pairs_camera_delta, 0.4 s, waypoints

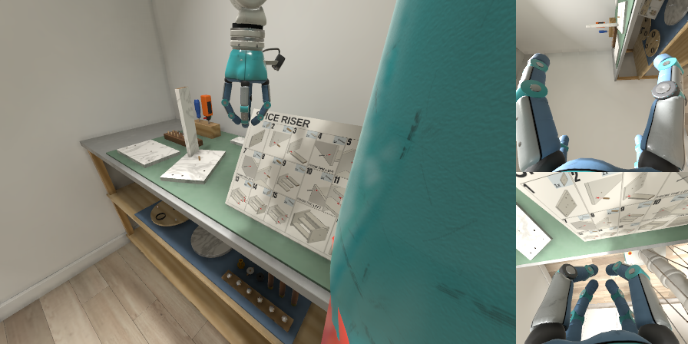R -25 -112 415, -5 84 54, -4 53 -84, 20, tips 0 -17 123, 16 0 123, 0 16 123, -17 0 123. L -420 207 73, -15 -49 86, 67 59 45, 126, tips 0 86 115, 86 0 115, 0 -86 115, -86 0 115. Base. Head -59 30. Camera 398, 0 -87 -50

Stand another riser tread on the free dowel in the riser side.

R: position x=-1 y=+0 z=+1 rotation rx=+0.0 ry=+0.0 rz=+0.0 grip=-1 thumb thumb_x=+0 thumb_y=+0 thumb_z=+0 index index_x=+0 index_y=+0 index_z=-1 middle middle_x=+0 middle_y=+0 middle_z=+0 ring ring_x=+0 ring_y=+0 ring_z=+0 | L: position x=-1 y=+0 z=+1 rotation rx=+0.0 ry=+0.0 rz=+0.0 thumb thumb_x=+0 thumb_y=+0 thumb_z=+0 index index_x=+0 index_y=+0 index_z=+0 middle middle_x=+0 middle_y=+0 middle_z=+0 ring ring_x=+1 ring_y=+0 ring_z=+0 | base forward=-78 left=-1 turn_left=+0.3 | head pan=+0.1 tilt=+0.0
